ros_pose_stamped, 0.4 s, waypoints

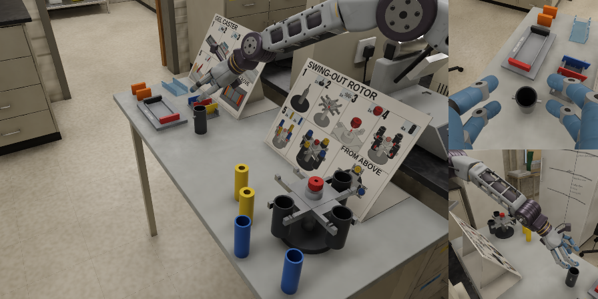R 1035 -415 169, 69 -25 -68, -37 -93 -3, 59, tips 18 -38 147, 18 37 147, -18 37 146, -18 -38 146. Base. Camera 792 602 680, 14 -80 -58, -99 -17 0
pose: {position: {x: 1.0349, y: -0.4151, z: 0.1689}, orientation: {x: 0.898, y: -0.179, z: 0.398, w: 0.062}}
gripper: {position: 0.0587}
thumb: {thumb_x: 0.0184, thumb_y: -0.0375, thumb_z: 0.1466}
index: {index_x: 0.0184, index_y: 0.0371, index_z: 0.1466}
middle: {middle_x: -0.0184, middle_y: 0.0373, middle_z: 0.1463}
ring: {ring_x: -0.0184, ring_y: -0.0380, ring_z: 0.1464}
base: {forward: 0.0000, left: 0.0000, turn_left: 0.000}

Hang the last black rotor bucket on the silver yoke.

pose: {position: {x: 1.0576, y: -0.4310, z: 0.1650}, orientation: {x: 0.893, y: -0.158, z: 0.415, w: 0.076}}
gripper: {position: 0.0591}
thumb: {thumb_x: 0.0184, thumb_y: -0.0377, thumb_z: 0.1466}
index: {index_x: 0.0184, index_y: 0.0366, index_z: 0.1466}
middle: {middle_x: -0.0184, middle_y: 0.0376, middle_z: 0.1464}
ring: {ring_x: -0.0184, ring_y: -0.0384, ring_z: 0.1463}
base: {forward: 0.0001, left: -0.0001, turn_left: 0.000}
